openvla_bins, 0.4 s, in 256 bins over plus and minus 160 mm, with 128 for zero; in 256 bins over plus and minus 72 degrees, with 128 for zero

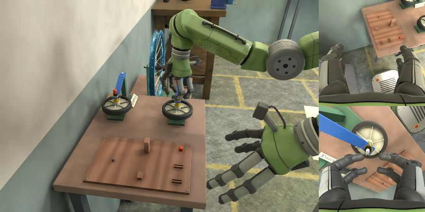R 55 -34 862, -9 85 52, 53 48 -69, 29, tips 18 -23 131, 18 22 131, -18 19 130, -18 -19 130. L 141 120 490, -65 43 63, 44 -47 77, 126, tips 18 74 147, 18 -74 147, -18 -74 147, -18 74 147. Base. Camera 1333, -1 -83 -56

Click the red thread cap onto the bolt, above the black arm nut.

128 155 97 127 145 148 54 128 129 128 128 128 128 128 128 128 128 128 128 128 128 128 128 128 128 255 128 128 128 128 128 128 128 128 128 128 128 128 128 128 128
